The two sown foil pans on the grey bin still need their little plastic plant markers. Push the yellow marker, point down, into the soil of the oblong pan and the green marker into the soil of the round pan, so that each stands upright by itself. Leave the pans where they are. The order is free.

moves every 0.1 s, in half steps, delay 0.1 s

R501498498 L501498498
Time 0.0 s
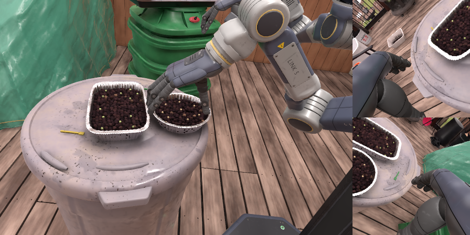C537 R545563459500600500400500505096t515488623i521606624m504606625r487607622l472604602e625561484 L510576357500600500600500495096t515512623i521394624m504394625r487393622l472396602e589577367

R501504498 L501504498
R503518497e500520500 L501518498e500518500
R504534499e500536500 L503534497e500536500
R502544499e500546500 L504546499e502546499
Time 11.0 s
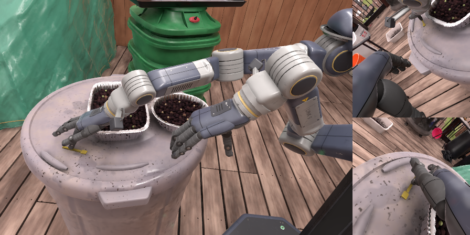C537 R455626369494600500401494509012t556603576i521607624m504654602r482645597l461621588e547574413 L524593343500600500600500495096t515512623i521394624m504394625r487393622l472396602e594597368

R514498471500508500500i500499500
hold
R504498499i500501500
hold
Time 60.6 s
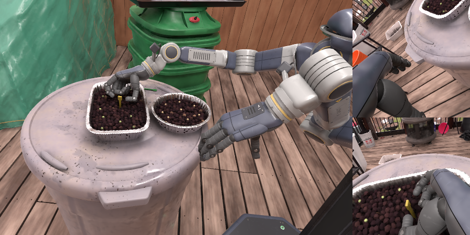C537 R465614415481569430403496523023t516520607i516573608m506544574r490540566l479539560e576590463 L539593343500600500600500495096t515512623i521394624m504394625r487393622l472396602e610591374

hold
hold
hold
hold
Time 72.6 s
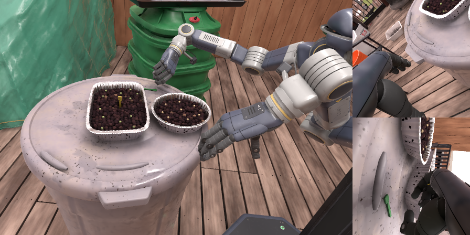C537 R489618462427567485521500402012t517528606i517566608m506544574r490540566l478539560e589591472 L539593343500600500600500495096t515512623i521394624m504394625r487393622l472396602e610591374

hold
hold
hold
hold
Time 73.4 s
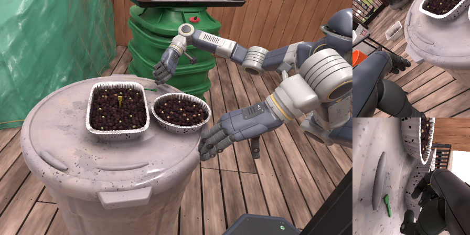C537 R489618462427567485521500402012t517528606i517566608m506544574r490540566l478539560e589591472 L539593343500600500600500495096t515512623i521394624m504394625r487393622l472396602e610591374

hold
hold
hold
hold
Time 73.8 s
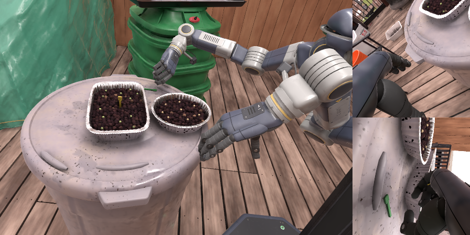C537 R489618462427567485521500402012t517528606i517566608m506544574r490540566l478539560e589591472 L539593343500600500600500495096t515512623i521394624m504394625r487393622l472396602e610591374

hold
hold
hold
hold
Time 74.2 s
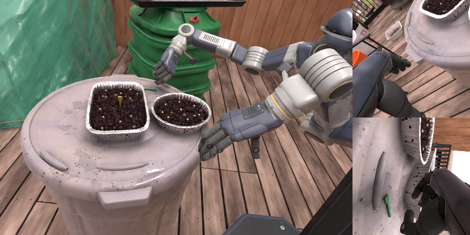C537 R489618462427567485521500402012t517528606i517566608m506544574r490540566l478539560e589591472 L539593343500600500600500495096t515512623i521394624m504394625r487393622l472396602e610591374

hold
hold
hold
hold
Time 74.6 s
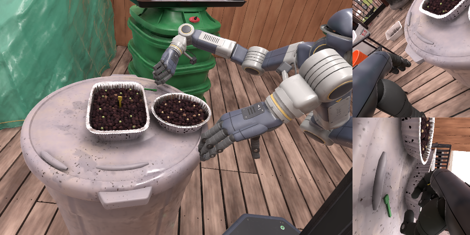C537 R489618462427567485521500402012t517528606i517566608m506544574r490540566l478539560e589591472 L539593343500600500600500495096t515512623i521394624m504394625r487393622l472396602e610591374

hold
hold
hold
hold
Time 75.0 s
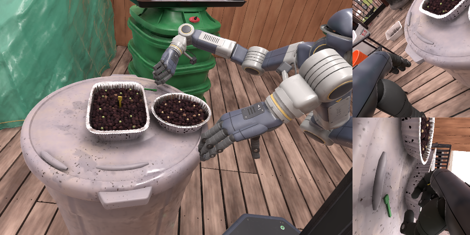C537 R489618462427567485521500402012t517528606i517566608m506544574r490540566l478539560e589591472 L539593343500600500600500495096t515512623i521394624m504394625r487393622l472396602e610591374

hold
hold
hold
hold
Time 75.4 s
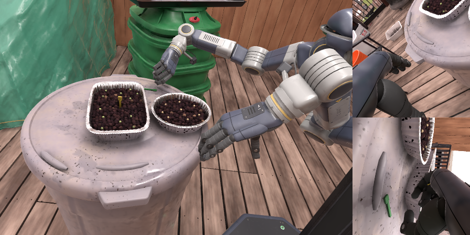C537 R489618462427567485521500402012t517528606i517566608m506544574r490540566l478539560e589591472 L539593343500600500600500495096t515512623i521394624m504394625r487393622l472396602e610591374

hold
hold
hold
hold
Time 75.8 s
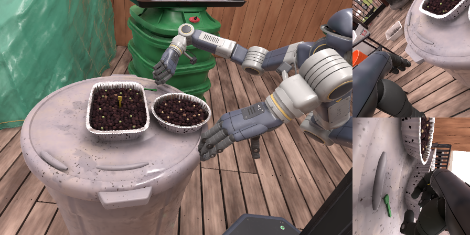C537 R489618462427567485521500402012t517528606i517566608m506544574r490540566l478539560e589591472 L539593343500600500600500495096t515512623i521394624m504394625r487393622l472396602e610591374

hold
hold
hold
hold
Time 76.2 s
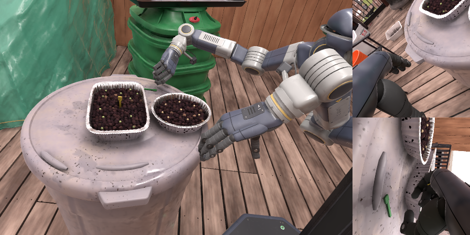C537 R489618462427567485521500402012t517528606i517566608m506544574r490540566l478539560e589591472 L539593343500600500600500495096t515512623i521394624m504394625r487393622l472396602e610591374

hold
hold
hold
hold
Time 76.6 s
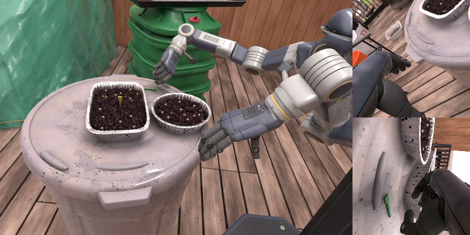C537 R489618462427567485521500402012t517528606i517566608m506544574r490540566l478539560e589591472 L539593343500600500600500495096t515512623i521394624m504394625r487393622l472396602e610591374

hold
hold
hold
hold
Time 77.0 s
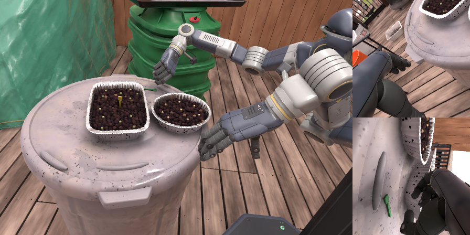C537 R489618462427567485521500402012t517528606i517566608m506544574r490540566l478539560e589591472 L539593343500600500600500495096t515512623i521394624m504394625r487393622l472396602e610591374

R501518496
R501538496
R501544496
R501538498
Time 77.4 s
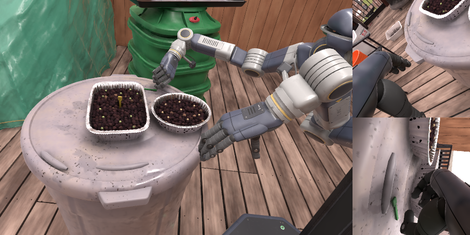C537 R489625461427567485521500402012t517528606i517566608m506544574r490540566l478539560e589594470 L539593343500600500600500495096t515512623i521394624m504394625r487393622l472396602e610591374

R501530498
R502520499
R501508498
hold
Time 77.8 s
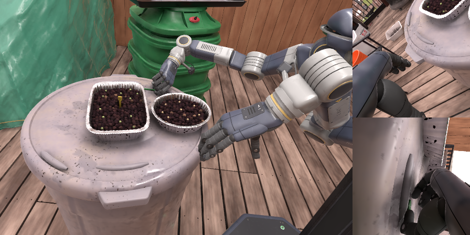C537 R489629461427566485521500402012t517528606i517566607m506544574r490540566l478539560e589595469 L539593343500600500600500495096t515512623i521394624m504394625r487393622l472396602e610591374

hold
hold
Rt501500500
hold
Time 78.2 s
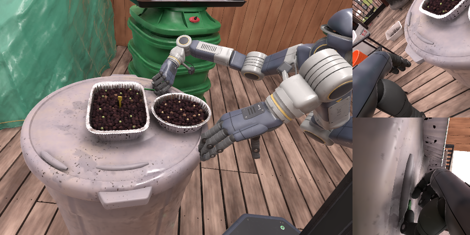C537 R489629461427567485521500402012t517528606i517566607m506544574r490540566l478539560e589595469 L539593343500600500600500495096t515512623i521394624m504394625r487393622l472396602e610591374

Ri500499501
Rt501499501
hold
Rt501499501
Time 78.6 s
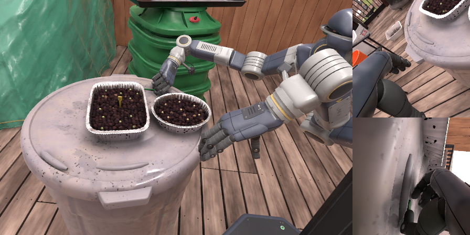C537 R489629461427567485521500402012t517528606i517565608m506544574r490540566l478539560e589595469 L539593343500600500600500495096t515512623i521394624m504394625r487393622l472396602e610591374

hold
Ri500501500
hold
hold
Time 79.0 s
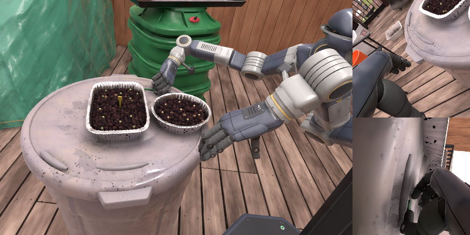C537 R489629461427567485521500402012t517528606i517566608m506544574r490540566l478539560e589595469 L539593343500600500600500495096t515512623i521394624m504394625r487393622l472396602e610591374

hold
hold
hold
hold
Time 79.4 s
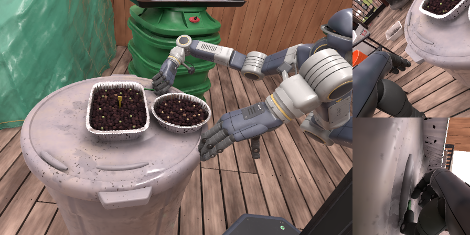C537 R489629461427567485521500402012t517528606i517566608m506544574r490540566l478539560e589595469 L539593343500600500600500495096t515512623i521394624m504394625r487393622l472396602e610591374

Rt502499501
hold
hold
hold
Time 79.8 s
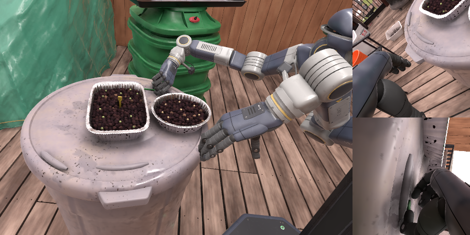C537 R489629461427567485521500402012t517528606i517566608m506544574r490540566l478539560e589595469 L539593343500600500600500495096t515512623i521394624m504394625r487393622l472396602e610591374

hold
hold
hold
hold
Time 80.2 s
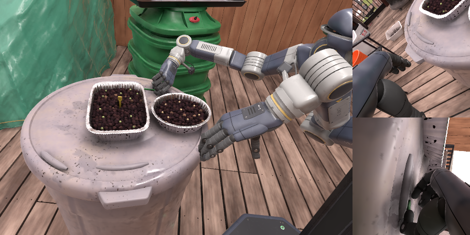C537 R489629461427567485521500402012t517528606i517566608m506544574r490540566l478539560e589595469 L539593343500600500600500495096t515512623i521394624m504394625r487393622l472396602e610591374

Rt501499501
hold
hold
hold
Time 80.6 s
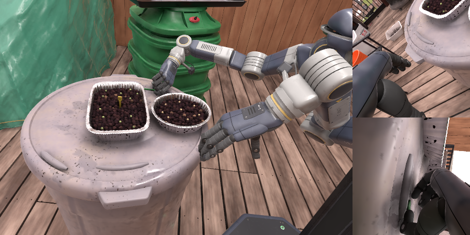C537 R489629461427567485521500402012t517528606i517566608m506544574r490540566l478539560e589595469 L539593343500600500600500495096t515512623i521394624m504394625r487393622l472396602e610591374

hold
hold
hold
hold
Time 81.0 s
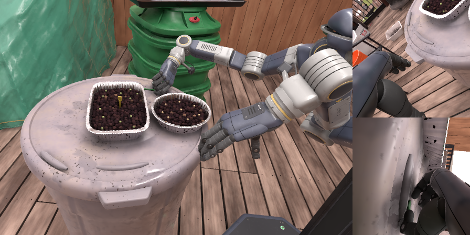C537 R489629461427567485521500402012t517528606i517566608m506544574r490540566l478539560e589595469 L539593343500600500600500495096t515512623i521394624m504394625r487393622l472396602e610591374

hold
hold
hold
hold
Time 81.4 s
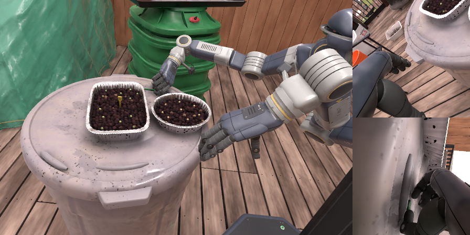C537 R489629461427567485521500402012t517528606i517566608m506544574r490540566l478539560e589595469 L539593343500600500600500495096t515512623i521394624m504394625r487393622l472396602e610591374

hold
hold
hold
hold
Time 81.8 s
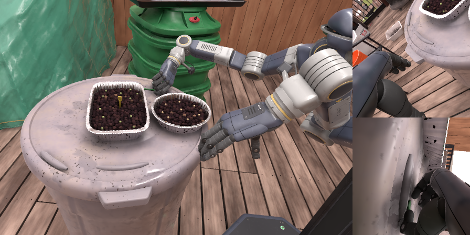C537 R489629461427567485521500402012t517528606i517566608m506544574r490540566l478539560e589595469 L539593343500600500600500495096t515512623i521394624m504394625r487393622l472396602e610591374

hold
hold
hold
hold
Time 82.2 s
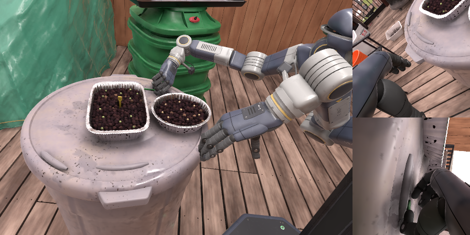C537 R489629461427567485521500402012t517528606i517566608m506544574r490540566l478539560e589595469 L539593343500600500600500495096t515512623i521394624m504394625r487393622l472396602e610591374

hold
hold
hold
hold
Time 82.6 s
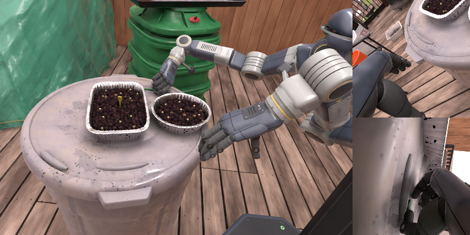C537 R489629461427567485521500402012t517528606i517566608m506544574r490540566l478539560e589595469 L539593343500600500600500495096t515512623i521394624m504394625r487393622l472396602e610591374

hold
Rt501501501i500497500
R502502499t500505500i500495500
hold
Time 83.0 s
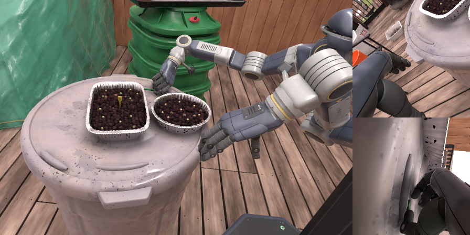C537 R489629461427566485521500402010t517529607i518564608m506544574r490540566l478539560e589595469 L539593343500600500600500495096t515512623i521394624m504394625r487393622l472396602e610591374

Ri501495500
Ri501495500
Ri501495500
Rt500502500i500495500
